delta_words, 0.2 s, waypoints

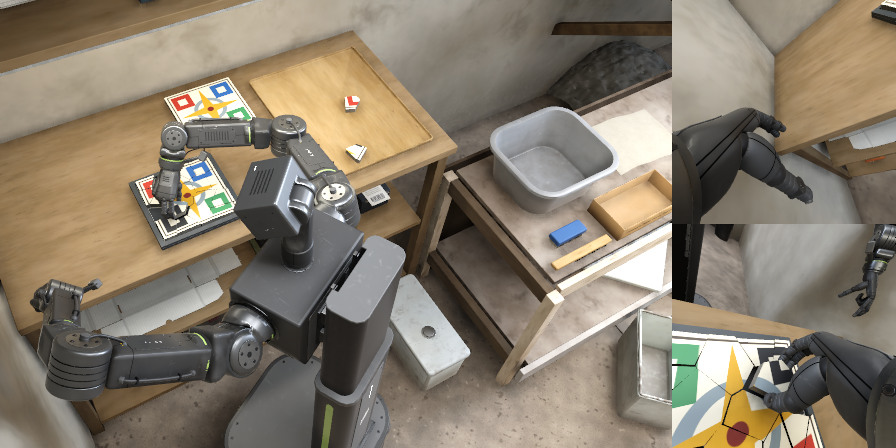R -351 1442 1104, 0 100 1, -23 1 -97, 42, tips 13 12 104, 20 68 105, 5 65 105, -9 36 47, -18 35 43. L -551 1381 753, 0 100 1, 77 0 -64, 79, tips 13 7 104, 20 -85 106, 5 -85 105, -8 -34 55, -18 -33 50. Base. Camera 1492, 5 80 59, 100 -6 0

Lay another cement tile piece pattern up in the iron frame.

R down 6 tipaway 0 close 15t501516497i499492500m500491498r500500500l500500500 L right 0 close 1t500501500i500501500m500500500r500500500l499500499
